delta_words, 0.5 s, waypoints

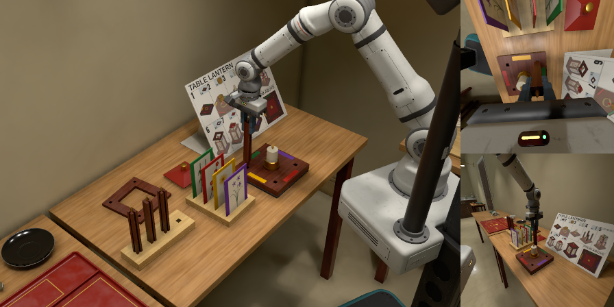R 63 995 1426, 1 100 0, -76 0 64, 20. Base. Camera 1193, 0 61 79, 100 0 0

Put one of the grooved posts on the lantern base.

R down 10 cw 1 close 10
